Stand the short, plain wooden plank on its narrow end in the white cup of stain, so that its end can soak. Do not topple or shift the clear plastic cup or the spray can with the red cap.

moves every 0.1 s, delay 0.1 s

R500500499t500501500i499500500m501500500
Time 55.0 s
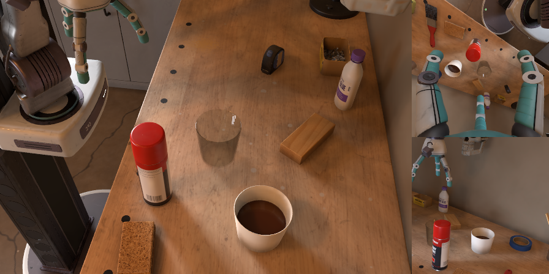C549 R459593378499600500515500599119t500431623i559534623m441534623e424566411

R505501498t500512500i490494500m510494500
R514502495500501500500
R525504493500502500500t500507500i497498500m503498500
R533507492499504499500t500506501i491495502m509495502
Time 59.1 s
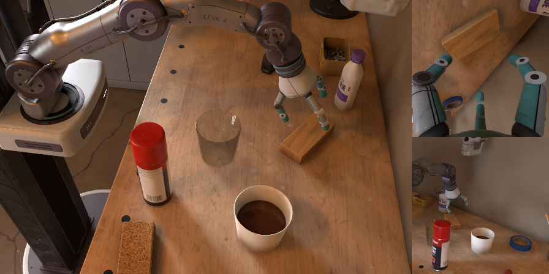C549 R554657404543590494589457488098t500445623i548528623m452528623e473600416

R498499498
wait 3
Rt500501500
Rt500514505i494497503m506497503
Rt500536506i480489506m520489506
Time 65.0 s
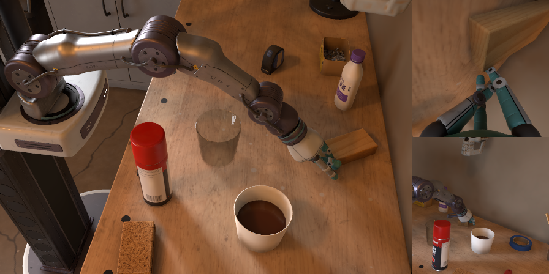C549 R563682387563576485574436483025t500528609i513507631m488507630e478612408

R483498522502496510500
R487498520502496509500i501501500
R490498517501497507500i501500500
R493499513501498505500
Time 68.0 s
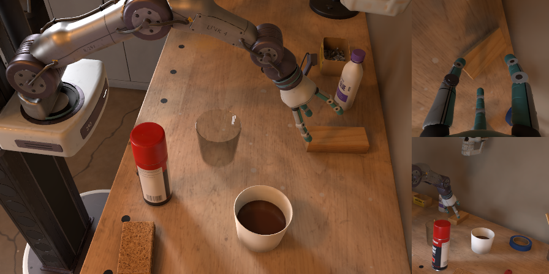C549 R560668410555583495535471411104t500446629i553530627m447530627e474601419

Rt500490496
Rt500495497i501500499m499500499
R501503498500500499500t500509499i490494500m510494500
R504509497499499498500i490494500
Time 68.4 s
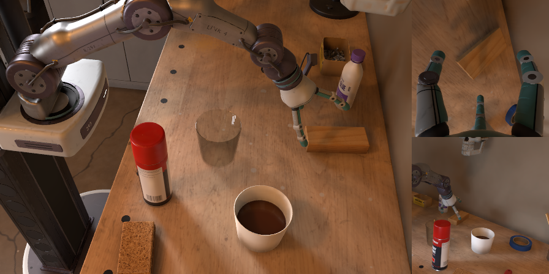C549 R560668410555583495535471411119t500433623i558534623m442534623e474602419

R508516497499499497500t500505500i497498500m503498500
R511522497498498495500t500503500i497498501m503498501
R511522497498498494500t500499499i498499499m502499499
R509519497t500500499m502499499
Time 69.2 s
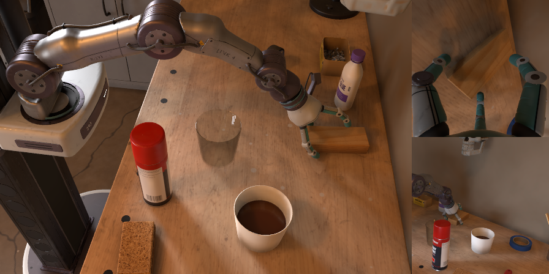C549 R567681409561579494536466413096t500445624i547527624m453527624e479613418

Rt500499499i501501499m499501499
hold
hold
Rt500508501i502501500m506496501
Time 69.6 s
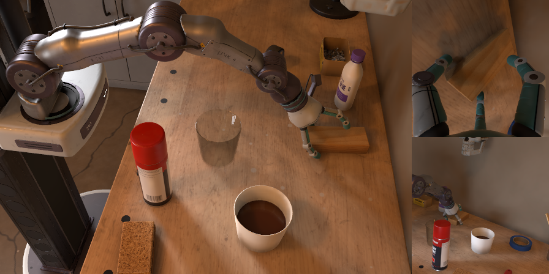C549 R567681409561579494536466413097t500444623i547527623m452527623e479613418

Rt500509501m506496501
Rt500509501m506496501
Rt500509500m506496500
Rt500509500m506496500
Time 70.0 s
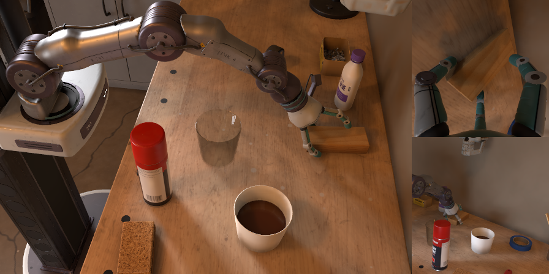C549 R567681409561579494535466413087t500454624i549528623m458524624e479613418

Rt500508500m506496500
Rt500507500m506496500
Rt500507499m506496499
Rt500507499
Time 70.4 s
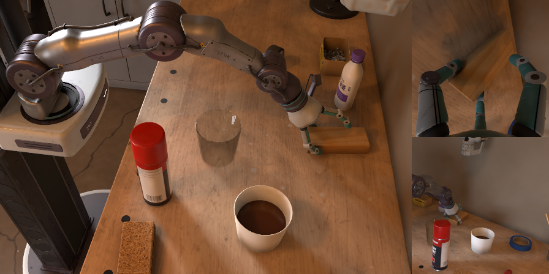C549 R567681409561579494536466413078t500461624i549528623m463521624e479613418

Rt500507499m506497500
Rt500508499
hold
hold
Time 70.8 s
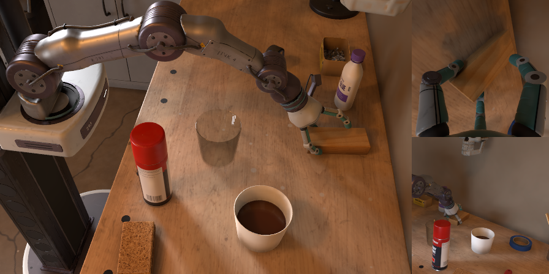C549 R567681409561579494536466413077t500463624i549528623m463522624e479613418

R499492499
R499484499
R499475499
R499469498
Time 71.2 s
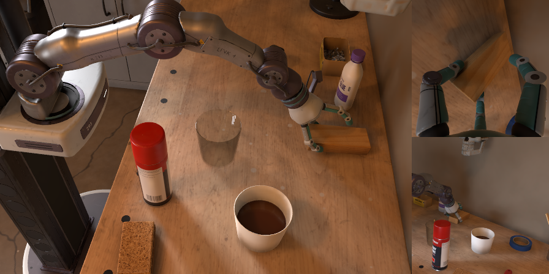C549 R567676409561579494535466413077t500464624i549528623m462522624e478610418

R498462497
R497457495499500501500
R496454492498499501500
R493453488497498500500
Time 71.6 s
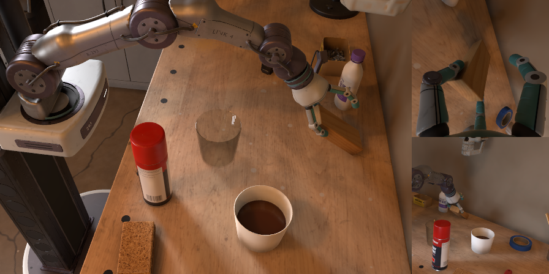C549 R567660407561579493536465414077t500464624i549528623m462522624e476604418

R488452482496497500500
R483452476494497501500
R477456469493497502500
R473461463492496502500
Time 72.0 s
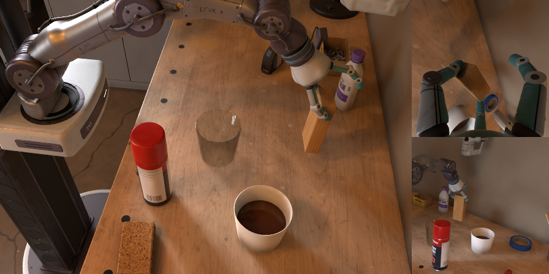C549 R561641399560580490540459418077t500464624i549528623m462522624e470595415

R469468459491497502500
R466474457491497503500
R463481455491498503500
R463486453492499503500
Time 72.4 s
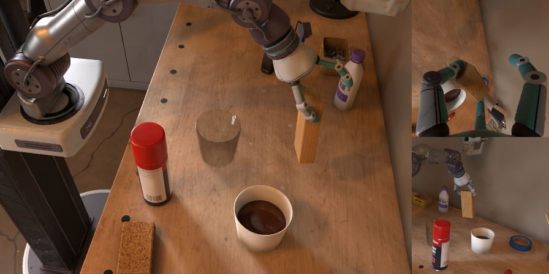C549 R547630384558580483545451425077t500464624i549528623m462522624e459584410

R464491454493501503500
R466495457494502503500
R471500463496502503500
R476502469497503503500
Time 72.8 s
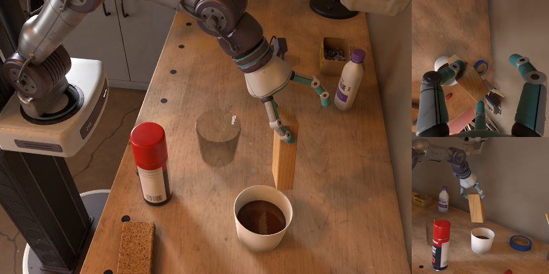C549 R534628368554580476546447429077t500464624i549528623m462522624e451579406

R482502477
R486502483499502501500
R492502490
hold
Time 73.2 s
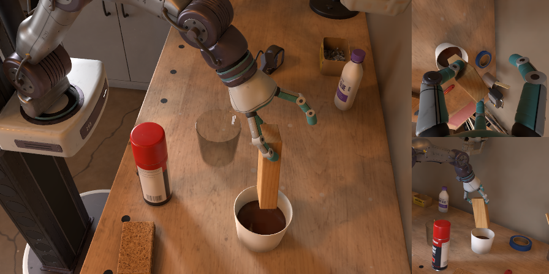C549 R529629362552581473545447428077t500464624i549528623m462522624e448577404

R498499498500500500500
hold
hold
R501506499
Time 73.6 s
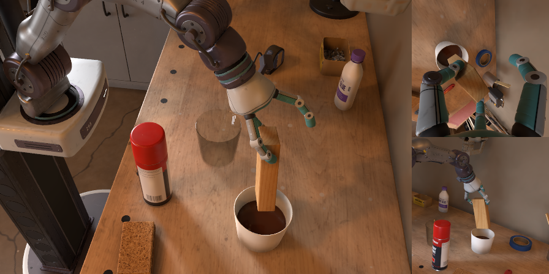C549 R528629362552581473545447428077t500464624i549528623m462522624e448577404

R502513499499499501500
R502521500498497501500
R500525500497496500500
R499529501496495500500
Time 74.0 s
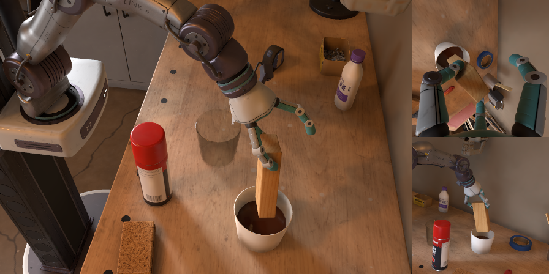C549 R529637362552581473548446431077t500464624i549528623m462522624e450579404

R498531500496495500500
R498530499497496500500
R498527498498498500500
R498521497
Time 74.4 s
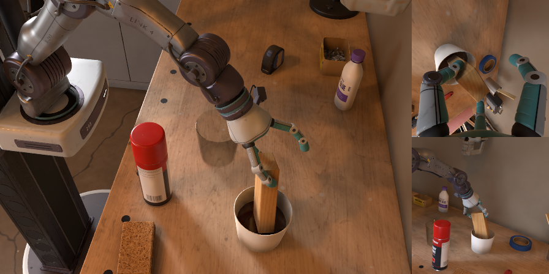C549 R529649362554580472552443436077t500464624i549528623m462522624e452580403

R499516497
R499511497
R499507498
R499504499
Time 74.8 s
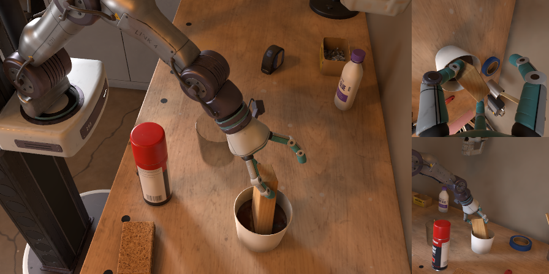C549 R529654361553580472552443437077t500464624i549528623m462522624e453582401

R499501499500500499500
hold
hold
hold
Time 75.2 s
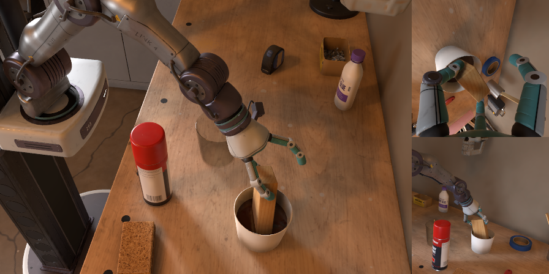C549 R529654361554579471551442437077t500464624i549528623m462522624e453582401

Rt500491500m494504500
hold
Rt500491500m494504499
Rt500491499m495503499
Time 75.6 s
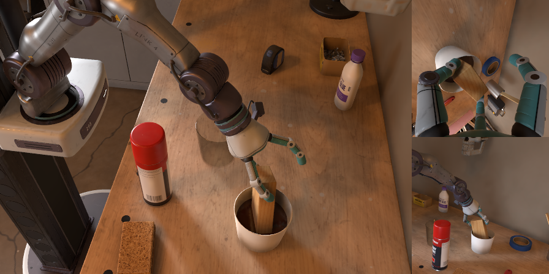C549 R529654361554579471551442437088t500455624i549528623m456525624e453582401

R499500500t500491499m498501500
hold
Rt500496500
Rm500500499
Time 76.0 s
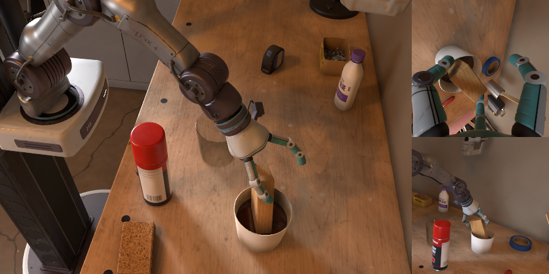C549 R529654361554579471551442437094t500447623i549528623m455526624e453582401

R499500499m499500499
hold
Rt500501500
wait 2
R499494502t500488500i509505500m489507500
R499488504500499500500t500487501i511506500m486508500
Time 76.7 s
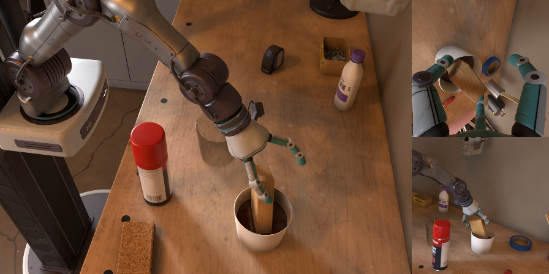C549 R529654361554579471551442437100t500444623i551529623m452528624e453582402

R499481506500498500500
R499476509500498500500t500494500
R498471512500498501500t500497499
R496467514501497502500
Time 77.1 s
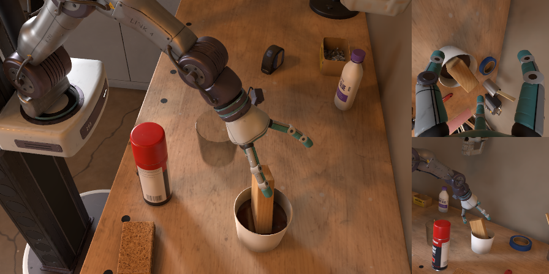C549 R529643365554580473554443438119t500432623i560534623m440535623e450579404

R495466514503497506500
R495468514505498511500
R495472512506498513500
R495477511505498513500
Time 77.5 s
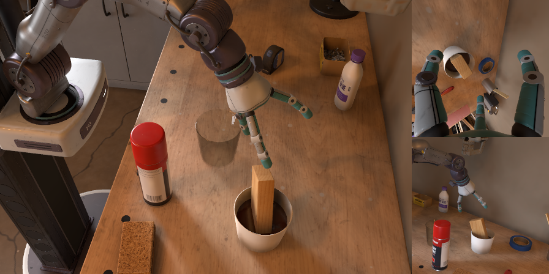C549 R527631371543588480563455437119t500431623i560534623m440535623e449578406

R494480510504498511500
R494483509504498509500
R494486507
R495490505501499502500
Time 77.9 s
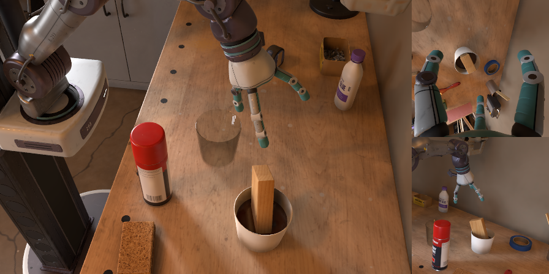C549 R525625374535593485568464436119t500431623i560534623m440535623e453580406

R497494503
hold
hold
hold
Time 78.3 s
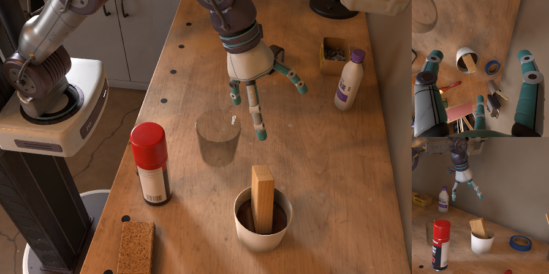C549 R525624375534593485569464437119t500431623i560534623m440535623e453580406

hold
hold
hold
hold
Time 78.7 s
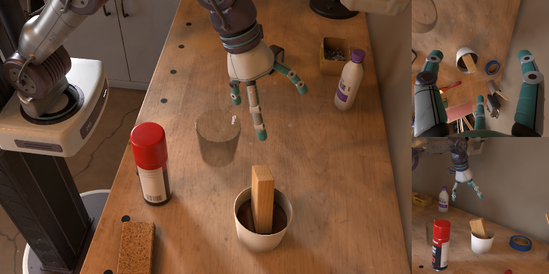C549 R525624375534593485569464437119t500431623i560534623m440535623e453580406

hold
hold
hold
hold
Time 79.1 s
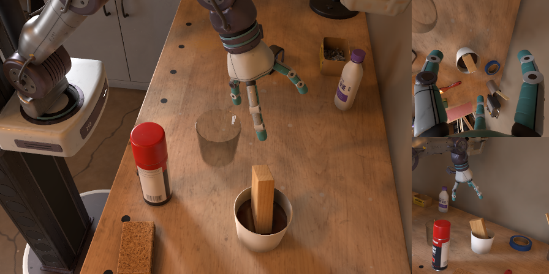C549 R525624375534593485569464437119t500431623i560534623m440535623e453580406

done
